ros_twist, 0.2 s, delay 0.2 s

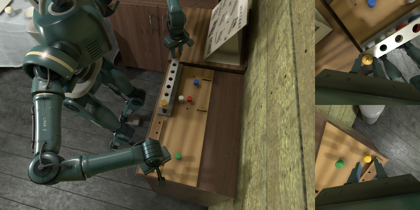R 439 -386 80, 0 0 -100, -71 -71 0, 38. L 407 171 116, 0 0 -100, -73 -68 0, 29. Base. Camera 543 -555 917, -18 46 -87, 97 24 -7

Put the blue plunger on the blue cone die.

right_twist: {linear: {x: 0.001, y: -0.002, z: -0.003}, angular: {x: 0.00, y: 0.00, z: 0.00}}
right_gripper: {position: 0.038}
left_twist: {linear: {x: 0.000, y: 0.000, z: 0.000}, angular: {x: 0.00, y: 0.00, z: 0.00}}
left_gripper: {position: 0.000}
cmd_vel: {linear: {x: 0.000, y: 0.000}, angular: {z: 0.00}}
